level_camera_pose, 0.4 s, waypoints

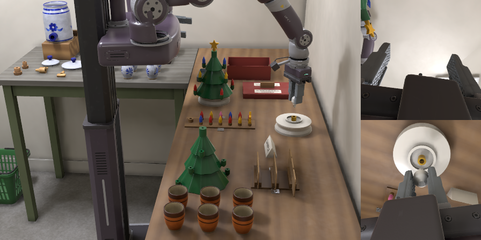R 391 686 1618, 0 100 1, 40 1 -92, 24. L 11 538 2075, 97 7 -25, 26 -32 91, 94. Base. Camera 805, -1 42 91, 100 3 0
R598671655500600501540501408024 L503635769597507475526468591094 B500500500

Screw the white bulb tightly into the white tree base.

R598674655500600501540501408020
